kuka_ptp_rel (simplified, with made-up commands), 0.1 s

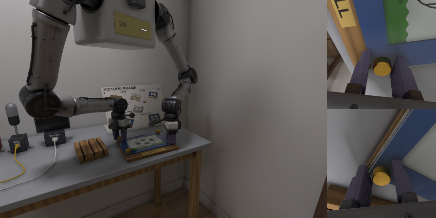R joints -22 13 -80 99 -20 -82 -19, -63 25 38, 1 0 -100, 98 20 0, 33. L joints 15 38 -86 111 18 -74 -57, 175 137 39, 0 0 -100, -65 76 0, 32. Torso joints 653. Base. Camera 567 -555 398, -51 82 -25, 85 53 0

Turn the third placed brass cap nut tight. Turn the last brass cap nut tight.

R: PTP_REL {A1 3.86, A2 0.18, A3 -4.59, A4 -0.05, A5 2.68, A6 -0.81, A7 -8.69}
L: PTP_REL {A1 -3.26, A2 -0.73, A3 4.17, A4 -0.08, A5 -1.25, A6 -1.10, A7 10.25}
